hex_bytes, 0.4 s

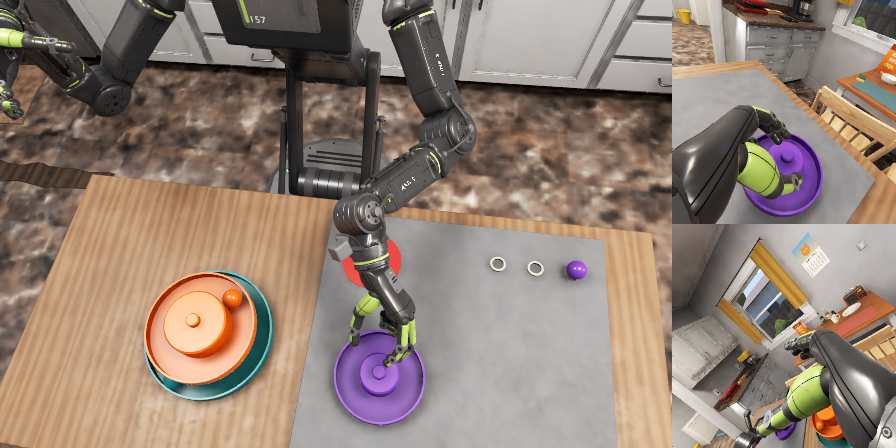R -469 497 504, 92 5 -40, -39 -17 -91, 96, tips 15 -12 123, 21 106 124, 4 106 125, -13 107 122, -28 104 102. L -13 826 175, -37 66 -65, -87 0 49, 47, tips 15 -16 124, 23 -78 125, 7 -78 125, -10 -40 66, -21 -40 59. Base. Camera 939, -8 89 44, 100 9 0

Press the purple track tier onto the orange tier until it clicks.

7FF8017FC80080080000080080080080080080080080080080080080080080080071D70D9DB7E382280B1498018BF800800747801800740800800800800800800800800800800
